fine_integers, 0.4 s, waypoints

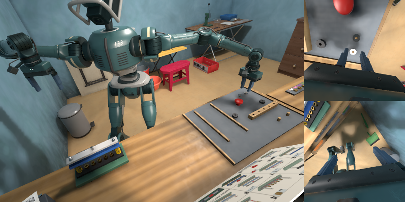R 329 -255 310, 0 0 -100, 0 -100 0, 110. L 67 767 57, 0 -1 -100, -87 -50 0, 36. Base. Camera 887 312 623, -79 -13 -60, -7 99 -13
32929,-25469,31006,-31412,-8,-9,11000,6686,76718,5701,27108,-15728,140,3607,0,0,0

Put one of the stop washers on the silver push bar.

32934,-25471,30999,-31418,-7,-5,11000,6226,77657,4782,27136,-15756,65,3607,13,29,-2
